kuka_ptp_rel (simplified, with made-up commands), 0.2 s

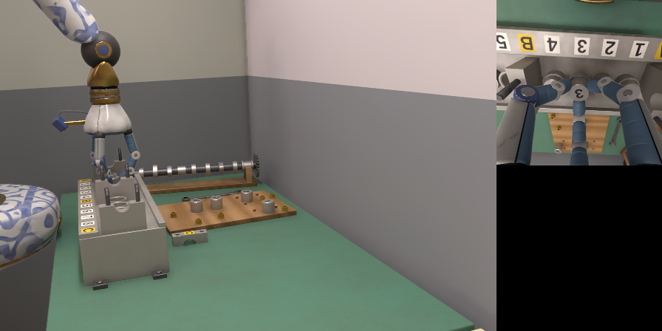R joints -9 4 -4 139 0 38 -58, 339 25 115, -1 -1 -100, 45 90 -2, 23, tips 0 -20 147, 17 10 147, -17 10 146. Torso joints 458. Base. Camera 306 -1027 353, 29 93 -22, 95 -30 -4

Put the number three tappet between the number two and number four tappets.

GRIP(22.3)
SET_thumb({thumb_x 0.0, thumb_y -7.1, thumb_z 3.0})
SET_index({index_x 7.2, index_y 6.9, index_z 4.0})
SET_middle({middle_x -8.0, middle_y 3.1, middle_z 3.0})
